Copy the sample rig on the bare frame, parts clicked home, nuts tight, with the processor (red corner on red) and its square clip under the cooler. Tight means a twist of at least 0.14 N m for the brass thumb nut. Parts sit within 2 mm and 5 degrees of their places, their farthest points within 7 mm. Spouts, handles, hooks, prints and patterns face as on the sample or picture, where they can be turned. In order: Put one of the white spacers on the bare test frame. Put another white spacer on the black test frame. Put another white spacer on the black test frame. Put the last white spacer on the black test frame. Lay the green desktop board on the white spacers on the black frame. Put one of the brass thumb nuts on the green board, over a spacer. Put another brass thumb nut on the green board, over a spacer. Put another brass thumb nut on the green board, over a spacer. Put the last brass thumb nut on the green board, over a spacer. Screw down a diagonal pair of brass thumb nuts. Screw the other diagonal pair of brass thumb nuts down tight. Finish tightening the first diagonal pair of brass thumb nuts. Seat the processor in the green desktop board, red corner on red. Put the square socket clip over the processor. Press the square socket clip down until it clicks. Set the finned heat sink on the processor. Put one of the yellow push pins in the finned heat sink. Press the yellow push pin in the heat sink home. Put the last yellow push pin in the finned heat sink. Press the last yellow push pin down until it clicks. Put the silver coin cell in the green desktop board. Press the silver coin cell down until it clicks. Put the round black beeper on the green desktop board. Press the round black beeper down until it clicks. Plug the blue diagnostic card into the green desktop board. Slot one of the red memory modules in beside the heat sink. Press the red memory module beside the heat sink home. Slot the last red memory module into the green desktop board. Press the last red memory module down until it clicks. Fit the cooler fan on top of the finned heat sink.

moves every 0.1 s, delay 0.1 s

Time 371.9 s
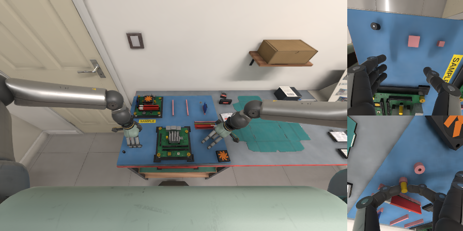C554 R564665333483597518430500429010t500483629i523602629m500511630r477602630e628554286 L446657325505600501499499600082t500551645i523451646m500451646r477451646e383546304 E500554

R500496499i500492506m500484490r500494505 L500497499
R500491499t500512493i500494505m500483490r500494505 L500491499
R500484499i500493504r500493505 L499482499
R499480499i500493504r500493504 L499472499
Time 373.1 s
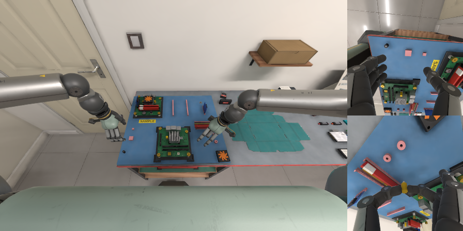C554 R548652331479597513448500415007t500486628i523579645m500510630r477580644e623548294 L427637327513599501499499600082t500551645i523451646m500451646r477451646e365539282 E500554

R441499489500473501500e454500537 L476501499500500498500
R446499490500476501500 L487502499
R454500491500480501500 L495502499500500500500
R463502492500485501500
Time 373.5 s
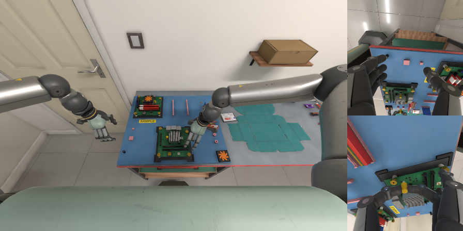C554 R522652327476597503485500401007t500486628i523578645m500510630r477579645e604548310 L416638327518598501499499600082t500551645i523451646m500451646r477451646e360542271 E500554

R477505495500491500500 L501499499
R490507497
R498506498
hold
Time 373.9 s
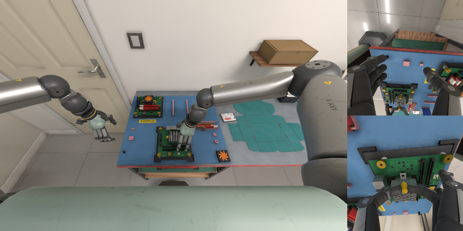C554 R511654325476597499501499400007t500486628i523578645m500510630r477579645e593550316 L415638327518598500500500600082t500551645i523451646m500451646r477451646e360542271 E500554

hold
hold
hold
hold
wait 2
